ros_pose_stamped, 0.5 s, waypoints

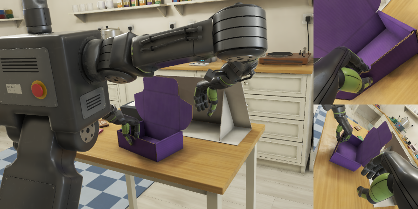R 302 -365 1021, 13 17 -98, 54 82 22, 26, tips 15 26 124, 21 67 126, 3 67 125, -12 68 121, -28 70 110. L 361 -51 851, 8 -4 -100, -88 46 -8, 0, tips 15 -38 124, 21 -53 126, 4 -52 126, -13 -51 122, -26 -50 109. Base. Camera -605 -605 1335, 87 40 -29, 39 -92 -8
right_pose: {position: {x: 0.3022, y: -0.3646, z: 1.0214}, orientation: {x: 0.285, y: 0.952, z: 0.103, w: 0.037}}
right_gripper: {position: 0.0260}
right_thumb: {thumb_x: 0.0145, thumb_y: 0.0264, thumb_z: 0.1242}
right_index: {index_x: 0.0209, index_y: 0.0674, index_z: 0.1256}
right_middle: {middle_x: 0.0035, middle_y: 0.0674, middle_z: 0.1251}
right_ring: {ring_x: -0.0122, ring_y: 0.0680, ring_z: 0.1214}
right_little: {little_x: -0.0280, little_y: 0.0697, little_z: 0.1096}
left_pose: {position: {x: 0.3606, y: -0.0509, z: 0.8511}, orientation: {x: -0.517, y: 0.855, z: -0.036, w: 0.022}}
left_gripper: {position: 0.0000}
left_thumb: {thumb_x: 0.0152, thumb_y: -0.0383, thumb_z: 0.1244}
left_index: {index_x: 0.0209, index_y: -0.0527, index_z: 0.1257}
left_middle: {middle_x: 0.0040, middle_y: -0.0517, middle_z: 0.1255}
left_ring: {ring_x: -0.0128, ring_y: -0.0507, ring_z: 0.1217}
left_little: {little_x: -0.0262, little_y: -0.0498, little_z: 0.1094}
base: {forward: 0.0000, left: 0.0000, turn_left: 0.000}

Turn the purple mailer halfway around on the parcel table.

right_pose: {position: {x: 0.3022, y: -0.3645, z: 1.0215}, orientation: {x: 0.285, y: 0.952, z: 0.102, w: 0.037}}
right_thumb: {thumb_x: 0.0147, thumb_y: 0.0269, thumb_z: 0.1239}
right_index: {index_x: 0.0214, index_y: 0.0674, index_z: 0.1251}
right_middle: {middle_x: 0.0035, middle_y: 0.0675, middle_z: 0.1251}
left_pose: {position: {x: 0.3608, y: -0.0509, z: 0.8514}, orientation: {x: -0.518, y: 0.854, z: -0.035, w: 0.022}}
left_gripper: {position: 0.0301}
left_thumb: {thumb_x: 0.0153, thumb_y: -0.0233, thumb_z: 0.1241}
left_index: {index_x: 0.0210, index_y: -0.0692, index_z: 0.1249}
left_middle: {middle_x: 0.0040, middle_y: -0.0682, middle_z: 0.1249}
left_ring: {ring_x: -0.0128, ring_y: -0.0642, ring_z: 0.1211}
left_little: {little_x: -0.0270, little_y: -0.0669, little_z: 0.1103}
base: {forward: -0.0002, left: 0.0000, turn_left: 0.000}
